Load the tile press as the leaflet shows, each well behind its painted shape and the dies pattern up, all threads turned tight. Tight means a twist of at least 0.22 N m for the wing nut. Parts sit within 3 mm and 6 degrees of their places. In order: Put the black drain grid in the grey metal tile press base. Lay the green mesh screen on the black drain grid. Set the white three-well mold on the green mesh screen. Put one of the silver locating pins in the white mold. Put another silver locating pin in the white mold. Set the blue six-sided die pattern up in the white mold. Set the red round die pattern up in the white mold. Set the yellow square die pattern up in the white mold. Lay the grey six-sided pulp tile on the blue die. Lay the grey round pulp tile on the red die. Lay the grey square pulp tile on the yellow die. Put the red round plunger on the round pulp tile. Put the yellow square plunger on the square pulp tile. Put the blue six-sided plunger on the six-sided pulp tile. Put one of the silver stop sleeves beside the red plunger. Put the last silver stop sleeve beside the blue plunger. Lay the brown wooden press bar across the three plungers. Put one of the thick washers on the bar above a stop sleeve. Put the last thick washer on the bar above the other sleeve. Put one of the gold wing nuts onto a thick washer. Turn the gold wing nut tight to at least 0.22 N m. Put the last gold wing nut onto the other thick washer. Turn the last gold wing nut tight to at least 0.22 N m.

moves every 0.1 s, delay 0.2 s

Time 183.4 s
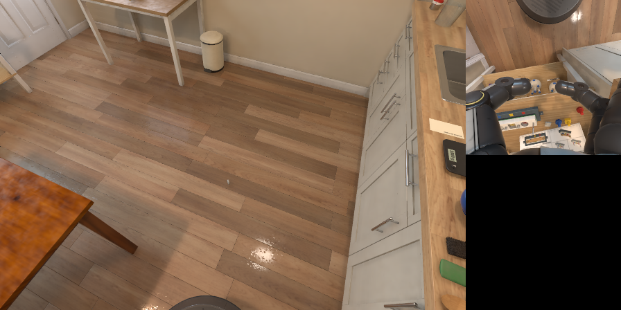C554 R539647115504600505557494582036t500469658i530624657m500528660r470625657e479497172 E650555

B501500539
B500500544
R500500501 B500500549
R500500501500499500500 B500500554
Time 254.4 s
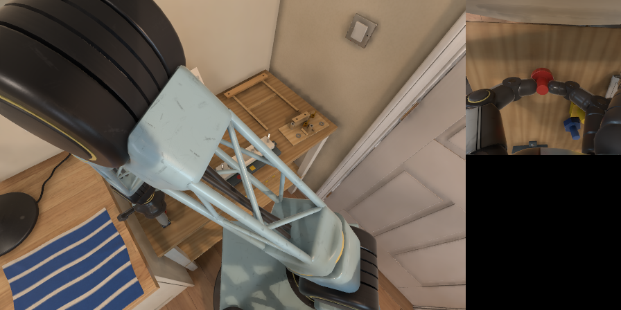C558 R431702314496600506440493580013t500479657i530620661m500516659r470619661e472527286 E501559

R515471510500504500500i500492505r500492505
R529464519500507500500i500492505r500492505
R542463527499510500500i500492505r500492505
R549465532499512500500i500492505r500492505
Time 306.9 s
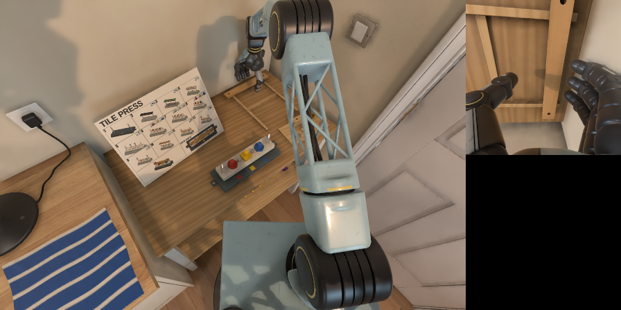C558 R517692479496600505439494579082t500445676i530550678m500551678r470550678e534568375 E501559

Ri500502500m500501500
hold
R500502500t500501500
R501505500i500502500
R501507500
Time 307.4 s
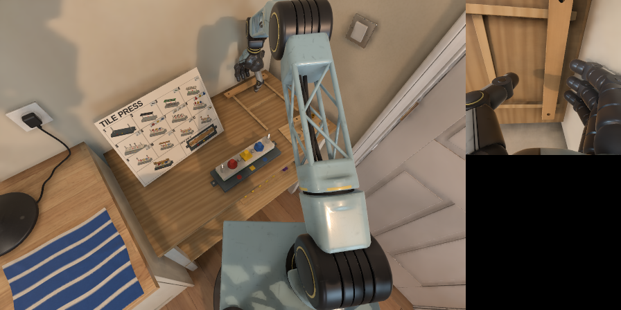C558 R517693479496600506439493579080t500446676i530550678m500550678r470550678e534568375 E501559

R501507500
R500505500
R500505499
R500506500
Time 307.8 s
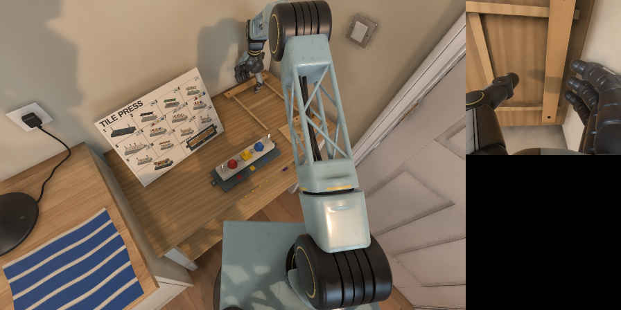C558 R517695480496600506439493579080t500447676i530551678m500550678r470550678e534570376 E501559

R500506500
R500506500i500499500
R500506500
R500507500
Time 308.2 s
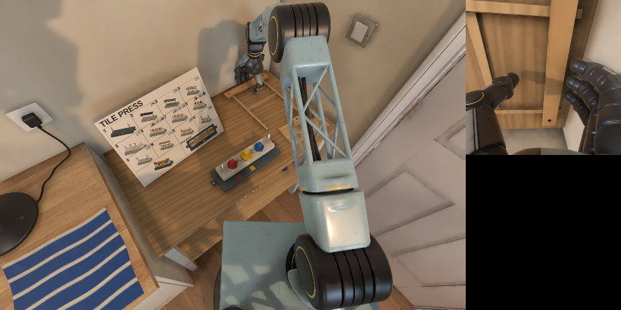C558 R517697479496600506439493579080t500447676i530551678m500550678r470550678e534571376 E501559

R500506500
hold
R500501500
hold
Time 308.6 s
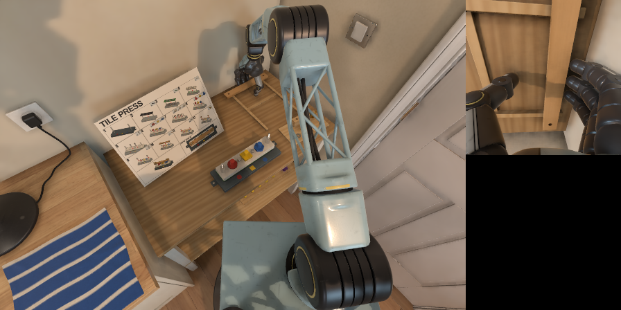C558 R517700479496600506439493579080t500447676i530550678m500550678r470550678e534572377 E501559

hold
Rt500503500i500497500m500497500r500497500
Rt500507500i500493500m500493500r500493500
Rt500510500i500490500m500490500r500490500
Rt500512500i500488500m500488500r500488500
Rt500512500i500488500m500488500r500488500
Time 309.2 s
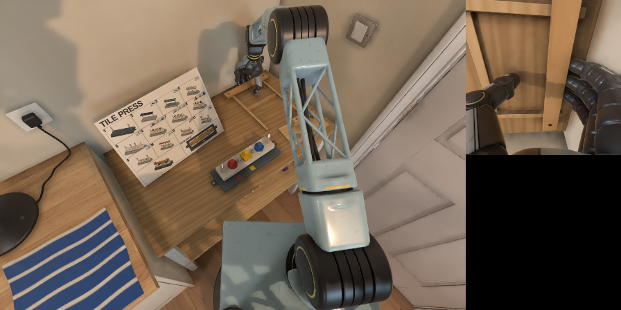C558 R517700479496600506439493579069t500452676i530545678m500545678r470545678e534573377 E501559

Rt500512500i500488500m500488500r500488500
Rt500512500i500488500m500488500r500488500
Rt500512500i500488500m500488500r500488500
Rt500512500i500494500m500494500r500490500
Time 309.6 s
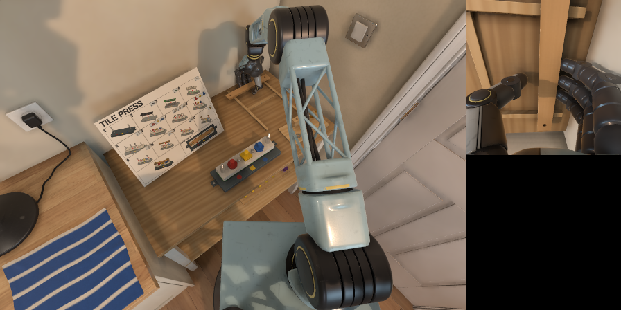C558 R517700479496600506439493579042t500465676i530531678m500531679r470531678e534573377 E501559

Rt500506500i500494500m500494500r500495500
Rt500501499i500499499m500498499r500499499
Rt500507497i500495498m500494498r500496498
Rt500515494i500492497m500492497r500492497
